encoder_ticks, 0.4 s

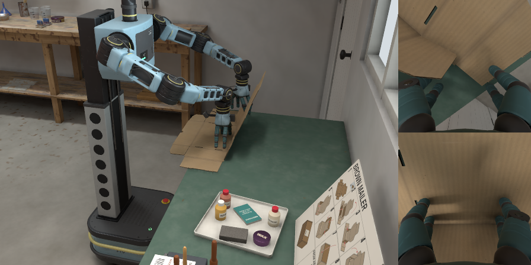R joints 66 14 -94 74 67 -73 -25, 481 -23 775, 5 0 -100, 0 100 0, 112, tips 19 -67 131, 19 67 131, -19 66 131, -19 -66 131. L joints 57 45 -73 82 68 -79 -10, 512 259 805, 1 0 -100, -69 72 -1, 82, tips 19 49 131, 19 -49 131, -19 -48 131, -19 48 131. Torso joints 712. Base. Camera 768 -1582 1619, -22 86 -46, 97 25 1
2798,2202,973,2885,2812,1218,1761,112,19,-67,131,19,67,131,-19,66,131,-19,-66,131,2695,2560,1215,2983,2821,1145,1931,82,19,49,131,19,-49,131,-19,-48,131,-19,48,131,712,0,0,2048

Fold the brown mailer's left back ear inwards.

2792,2199,967,2879,2803,1228,1763,103,19,-62,133,19,64,132,-19,65,131,-19,-65,132,2720,2562,1183,3111,2824,1105,1943,81,19,48,131,19,-49,130,-19,-48,131,-19,49,131,711,0,0,2048
